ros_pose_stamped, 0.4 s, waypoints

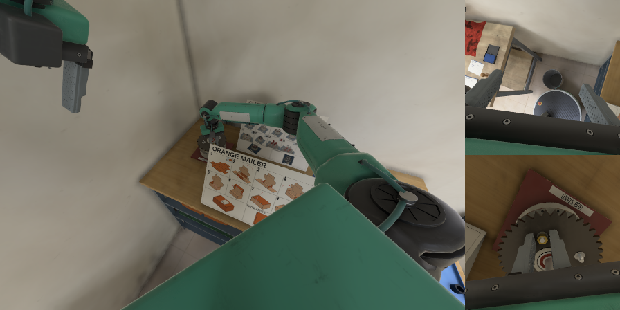R 699 -255 114, 0 -1 -100, 21 98 -1, 21. L 379 99 619, 10 59 -80, 64 -66 -40, 110. Base. Head -30 49. Camera 124 -40 714, 57 -33 -75, -50 -87 0
right_pose: {position: {x: 0.6991, y: -0.2550, z: 0.1140}, orientation: {x: 0.104, y: 0.995, z: -0.004, w: 0.002}}
right_gripper: {position: 0.0211}
left_pose: {position: {x: 0.3789, y: 0.0993, z: 0.6186}, orientation: {x: -0.897, y: -0.312, z: -0.150, w: 0.274}}
left_gripper: {position: 0.1100}
base: {forward: 0.0000, left: 0.0000, turn_left: 0.000}
head: {pan: -0.520, tilt: 0.851}

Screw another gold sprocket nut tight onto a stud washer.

right_pose: {position: {x: 0.6998, y: -0.2558, z: 0.1142}, orientation: {x: -0.051, y: 0.999, z: -0.001, w: 0.000}}
left_pose: {position: {x: 0.3789, y: 0.0994, z: 0.6186}, orientation: {x: -0.897, y: -0.312, z: -0.149, w: 0.274}}
base: {forward: 0.0001, left: 0.0000, turn_left: 0.000}
head: {pan: -0.518, tilt: 0.851}
